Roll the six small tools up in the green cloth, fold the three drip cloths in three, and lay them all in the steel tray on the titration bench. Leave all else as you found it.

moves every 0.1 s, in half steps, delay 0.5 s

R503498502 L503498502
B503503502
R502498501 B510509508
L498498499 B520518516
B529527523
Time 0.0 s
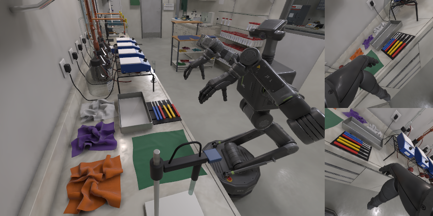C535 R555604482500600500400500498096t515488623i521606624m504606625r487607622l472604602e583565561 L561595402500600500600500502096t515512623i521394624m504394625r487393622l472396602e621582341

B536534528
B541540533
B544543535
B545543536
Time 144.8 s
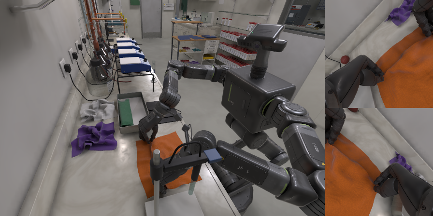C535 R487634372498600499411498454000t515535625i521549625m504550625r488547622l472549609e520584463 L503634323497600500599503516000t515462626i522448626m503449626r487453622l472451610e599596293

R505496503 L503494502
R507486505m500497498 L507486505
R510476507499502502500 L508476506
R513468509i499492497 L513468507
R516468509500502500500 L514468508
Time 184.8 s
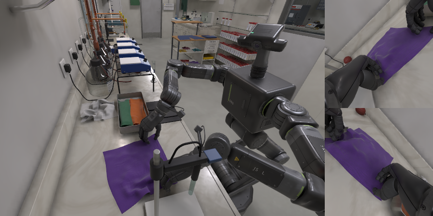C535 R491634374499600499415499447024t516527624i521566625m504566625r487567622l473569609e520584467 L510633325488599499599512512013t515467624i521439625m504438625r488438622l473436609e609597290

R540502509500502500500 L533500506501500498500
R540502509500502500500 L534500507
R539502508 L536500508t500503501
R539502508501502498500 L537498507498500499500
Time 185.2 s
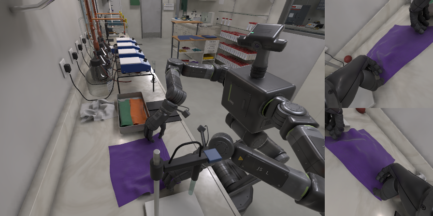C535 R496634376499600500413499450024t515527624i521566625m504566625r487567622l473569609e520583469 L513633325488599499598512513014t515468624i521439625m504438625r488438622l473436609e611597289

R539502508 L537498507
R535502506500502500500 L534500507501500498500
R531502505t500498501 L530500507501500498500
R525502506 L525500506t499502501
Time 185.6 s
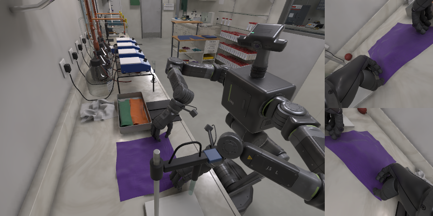C535 R503634377499600499413499452024t515527624i521566625m504566625r487567622l473569609e520582470 L519633326489599499599511513014t515467624i521439625m504438625r488438622l473436609e616597288

R521502505 L519500504
hold
L503500502
R503502502t501497500 Lt500504501
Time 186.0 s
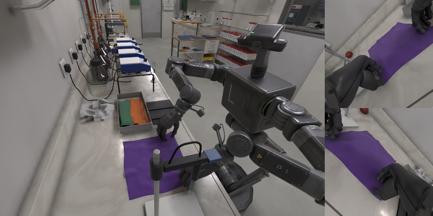C535 R511634378499600500412499453024t515527624i521566625m504566625r487567622l473569609e520581469 L528633327489599499599511513014t515468624i521439625m504438625r488438622l473436609e623596288

hold
R502500504t501495500i500502500m500502500r500501500l500501500 L502498501t501506501i500498500m500498500r500498500l500498500
R500488503 L499488502t501507501
R496476502t501494500i500503500m500503500r500503500l500503500 L494476501500500497500t501507500i500498500
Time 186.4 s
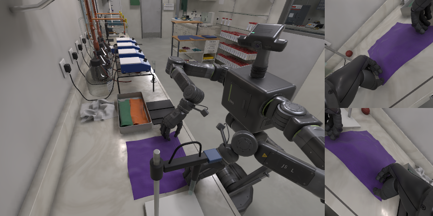C535 R514634379500600500412499453023t514528625i521566625m504566625r487567622l473569609e520580469 L531633328490599499599510513013t514467625i521439625m504438625r488438622l473436609e626596287

R490470500t500498500 L490470500i500497500m500498500r500497500l500497500
R486474500i500502500m500502500r500503500l500503500 L486474502t500500499i500498500r500498500l500498500
R481482499499500502500 L482484502500500497500t500500499i500497500m500497500r500497500l500497500
R474490496i500502500m500502500r500502500l500502500 L474492499i500497500m500497500r500498500l500497500
R463496493 L461494496500498497500t500502500i500496500m500496500r500497500l500496500
R457498491t500498500i500503500m500502500r500502500l500502500 L452496495500498497500r500497500e453494508
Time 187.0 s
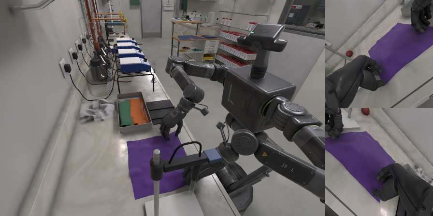C535 R514632379500600500412500453030t515523624i521568625m504568625r487568622l473570609e520579469 L531631327491600499599509513021t515473625i521437625m504437625r488436622l472434609e625596287

R450498491499502502500i500502500m500502500 L446496493500498497500t500504500i500497500m500497500r500496500l500497500
R445496490t500498500i500502500m500502500r500502500l500502500 L443496491501496498500
R444496489m500502500 L440496491501496498500t500504500i500497500m500497500r500497500l500497500
R447496489499502502500t500498500i500502500m500502500r500502500l500503500 L440498491500496497500
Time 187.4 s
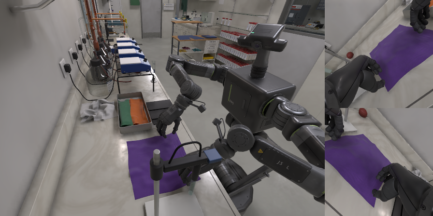C535 R509628378499600500412499453033t515522624i521570625m504570625r487571622l473573609e521578469 L526628327493600499599507513025t515473624i521434625m504434625r488433622l472431609e620595288

R453498491 L447498492t500503500i500496500m500496500r500497500l500496500
R459498493t500497500i500502500m500502500r500502500l500502500 L453496493498498499500
R467498494r500502500 L464496496500498500500t500504500i500496500m500496500r500496500l500496500
R476498495i500501500 L475498497500498500500i500498500
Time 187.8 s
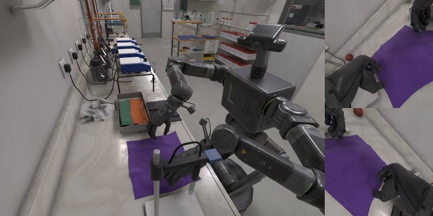C535 R498628375499600499411499454037t515521624i521573625m504573625r487573622l473575609e521579467 L514628325495600500599505515032t515477624i521430625m504430625r488429622l472427609e609595290

R487502498 L486504500
R494508501 L492510501
R496518502 L494518501
R496524502 L496522502e496504502
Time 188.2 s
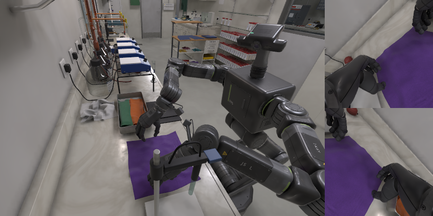C535 R487628372498600499411498454041t515519624i521575625m504575625r487575622l473578609e521581463 L502628323498600500599502517039t515480624i521426625m504426625r487426622l472423609e598595293

R497524500 L498522503e500502500
R500516500 L499516502
R502508501
R502504504 L502502501
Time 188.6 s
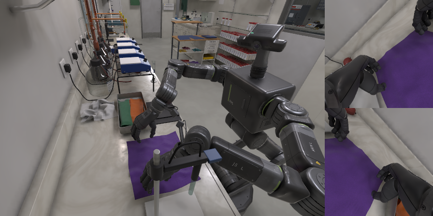C535 R483629371498600499411498454044t515517624i521576625m504576625r487577622l473578609e521582462 L498629322498600500598502518044t515483624i521424625m504424625r487423622l472421609e594595295

hold
hold
Rt500503500i500498500m500497500r500497500l500498500 Lt500497500i500503500m500503500r500503500l500502500
R503504502t500505500i500495500m500495500r500494500l500496500 L503502502t500495500i500505500m500505500r500505500l500504500
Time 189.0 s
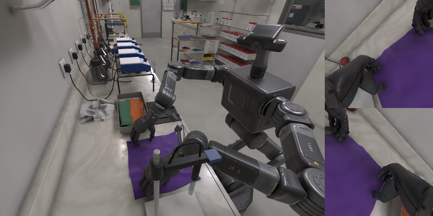C535 R482634371498600499411498454044t515517624i521576625m504576625r487577622l473578609e521584461 L497634322498600500598502518045t515483624i521424625m504423625r487423622l472421609e594596295

R505502503m500495500l500496500 Lm500505500r500505500l500504500
Ri500495500m500495500r500494500l500496500 L503502502t500495500i500505500m500505500r500506500l500504500
R502502504t500504500i500495500m500495500r500494500l500496500 L503502502t500496500i500505500m500505500r500506500l500505500
Rt500504500m500495500r500494500l500496500 L504502501t500496500i500505500m500505500r500506500l500505500
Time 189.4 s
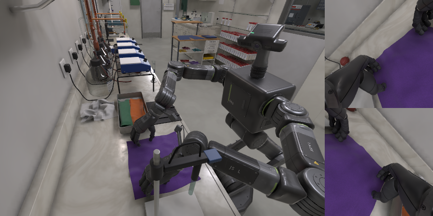C535 R482634371498600499411498454043t515518624i521576625m504576625r487577622l473578609e521584461 L497634322498600500598502518044t515483624i521424625m504424625r487423622l472421609e594596295

R502502504t500504500i500495500m500495500r500494500l500496500 L504502501t500496500i500505500m500505500r500506500l500505500
R502504504t500504500i500495500m500495500r500494500l500495500 L503502502t500496500i500505500m500505500r500506500l500505500
R502504504t500505500i500495500m500495500r500494500l500495500 L503502502t500496500i500505500m500506500r500506500l501505500
R505504503i500495500m500495500r500494500l500495500 L503502502t500496500i500505500m500506500r500506500l501506500
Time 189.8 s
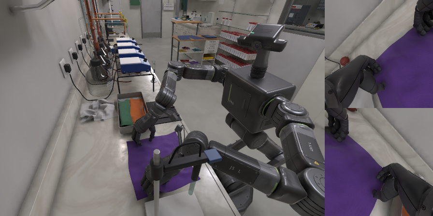C535 R483634371498600499411498454034t515521624i521570625m504570625r487569622l473573609e521584461 L497634322498600500598502518034t515479624i521430625m504430626r487430622l472426609e594596295

Rt501505500i500495500m500495500r500494500l500495500 L503502502t500495500i500505500m500506500r500506500l500506500
R502504504t501505500i500495500m500495500r500494500l500495500 L503502502t500495500i500505500m500506500r500506500l500505500
Rt501506500i500495500m500495500r500494499l500495500 L503502502t500495500i500505500m500506500r500506500l500506500
Rt501506500i500495500m500494500r500494499l500495500 Lt500495500i500505500m500506500r500506500l500506500
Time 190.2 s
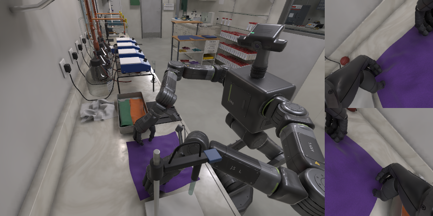C535 R483634371498600499411498454024t514524624i521564625m504563625r487562622l473568609e521584462 L498634322498600500598502518024t515475624i521437625m504436626r487438622l472433609e595596295

Rt500506500i500495500m500494500r500494500l500495500 Lt500495500i500506500m500506500r500506499l500506500
Rt500506500i500494500m500494500l500495500 Lt501494500i500506500m500506500r500505499l500506500
Rt500506500i500494500m500494500l500495500 Lt501493500i500507499m500506500l500506500
Rt500506499i500494498l500495500 Lt501492499i500507498m500504499
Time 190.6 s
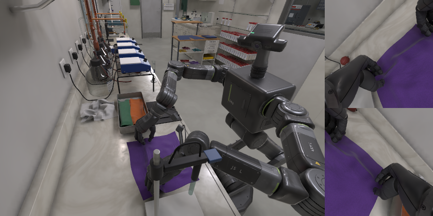C535 R484634371498600499411498454014t515529624i521558625m504557626r487554622l473561609e521584462 L498634322498600500598502518013t515471624i521443626m504444626r487445622l472440609e595596295

Rt500504499i500497499m500498499l500495500 Li499506498
Rt501509497i499495498m500497498 Lt501489497i499508497m500504498
R502504504t501514496i499492498m500496498 Lt502485496i499509497m500505498
Rt501515495i499492497
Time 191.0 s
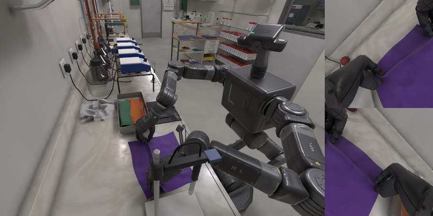C535 R484634371498600499411498454002t515534625i521552626m504551626r487548622l473555609e521584462 L498634322497600500598503518004t514468625i521447626m504450626r487452621l472447610e595596295

Rt501514496m501495498
Lt502485495i498507497
hold
R504496505 L504494501
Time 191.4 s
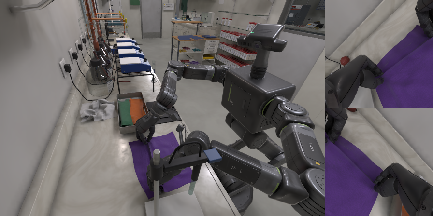C535 R484634371498600499411498454000t515535625i521551626m504550626r487547622l472550610e521584462 L498634322497600500598503518000t514466625i522451625m504452626r487453621l472450610e595596295

R507484505 L508484503
R508472506499502502500 L511470505
R510462507 L514460505500500503500
R514460508 L517460507
R516462509 L519462508
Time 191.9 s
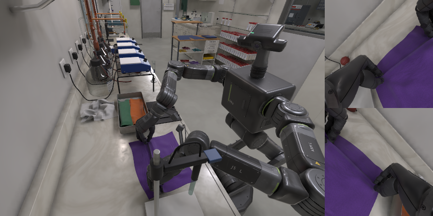C535 R484634371498600499411498454000t515536625i522551626m504549626r487547622l472549609e520584462 L498634322497600500598503518000t514466625i521453625m503452626r487453621l472450610e595596295

R517466510 L520466510
R522468511499502502500 L523468509499502502500
R527470510 L529468511
R532470513 L533470512
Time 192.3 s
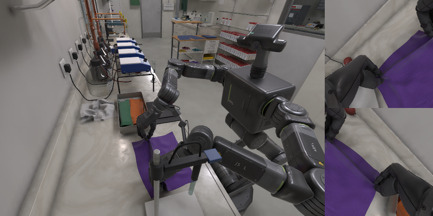C535 R485628372497600499411497455000t515537625i522551626m504549626r487547622l472549609e521581463 L500628323497600500598503518000t514466625i521453624m503452626r487453621l472450610e596595294

R534476514 L535476513
R534482514500502500500 L532482513
R532492513 L531490512
R531498512500502500500 L531496512499500502500
